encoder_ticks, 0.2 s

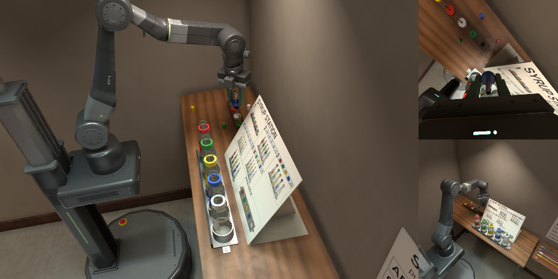R joints -6 33 72 0 74 -44, 594 -12 246, 1 0 -100, 76 -65 0, 32. Torso joints 501. Base. Camera 425 -963 892, 4 76 -65, 98 -15 -11
1984,2429,2873,2051,2886,1549,32,501,0,0,2048

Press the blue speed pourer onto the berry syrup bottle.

2042,2401,2906,2048,2883,1492,23,501,0,0,2048
